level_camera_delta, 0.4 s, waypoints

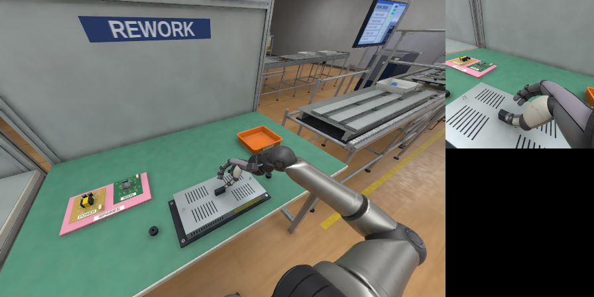R 3 401 319, -56 77 -31, -48 0 88, 27, tips 13 20 105, 20 59 105, 5 59 105, -9 34 56. Base. Camera 1307, 0 63 77, 100 0 0

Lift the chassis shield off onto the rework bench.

R487540494t500500500i500500500m500501501r500500500 B500500500
